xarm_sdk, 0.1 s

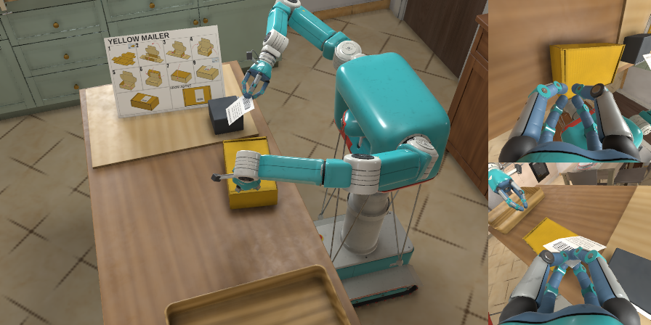R 470 -142 210, 62 61 -49, 1 -63 -78, 0, tips 0 -5 122, 6 0 122, 0 6 121, -6 0 122. L 563 191 169, -9 -49 -87, 63 -70 33, 13, tips 0 13 123, 13 0 123, 0 -13 123, -14 0 123. Base. Camera 792 1161 1329, -15 -66 -73, -97 24 -2
right.set_servo_cartesian([470.0, -141.6, 210.5, -122.4, -23.1, -31.1])
right.set_gripper_position(0)
right.move_thumb(0.0, -4.8, 121.6)
right.move_index(6.3, 0.0, 121.9)
right.move_middle(0.0, 5.8, 121.4)
right.move_ring(-6.2, 0.0, 122.3)
left.set_servo_cartesian([563.2, 191.4, 169.4, 159.1, 22.1, 33.8])
left.set_gripper_position(91)
left.move_thumb(0.0, 13.5, 122.9)
left.move_index(13.1, 0.0, 123.2)
left.move_middle(0.0, -13.4, 123.2)
left.move_ring(-13.7, 0.0, 123.2)
base.move(0.0, 0.0, 0.0)

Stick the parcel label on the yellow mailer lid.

right.set_servo_cartesian([479.6, -93.2, 208.1, -120.3, -19.5, -33.9])
right.move_thumb(0.0, 13.7, 107.5)
right.move_index(-20.8, 0.0, 98.9)
right.move_middle(0.0, -19.3, 100.5)
right.move_ring(23.0, 0.0, 98.2)
left.set_servo_cartesian([563.5, 191.5, 169.2, 159.2, 22.1, 33.7])
left.set_gripper_position(92)
left.move_index(12.7, 0.0, 123.0)
left.move_middle(0.0, -13.0, 123.1)
left.move_ring(-13.3, 0.0, 123.1)
